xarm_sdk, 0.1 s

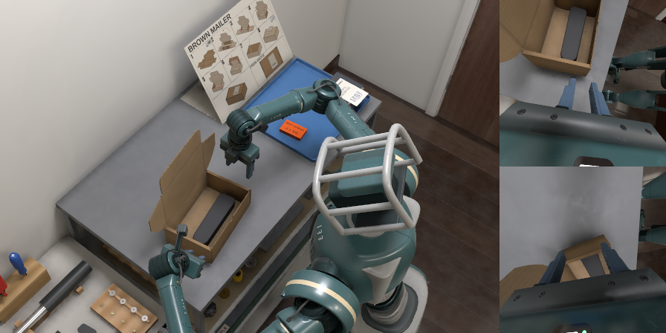R 457 -144 124, 1 0 -100, -98 18 -1, 66. L 420 176 120, 0 -62 -78, -100 1 -1, 26. Base. Camera -82 859 1666, 27 -53 -80, -88 -47 2
right.set_servo_cartesian([457.0, -144.2, 124.5, -179.3, 0.2, -100.2])
right.set_gripper_position(512)
left.set_servo_cartesian([419.7, 175.7, 120.1, -179.3, -38.4, -91.0])
left.set_gripper_position(202)
base.move(0.0, 0.0, 0.0)

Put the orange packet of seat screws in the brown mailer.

right.set_servo_cartesian([454.6, -211.1, 123.5, -179.4, -0.3, -106.7])
left.set_servo_cartesian([419.7, 175.7, 120.0, -179.3, -38.3, -91.0])
base.move(-0.1, -0.1, 0.0)
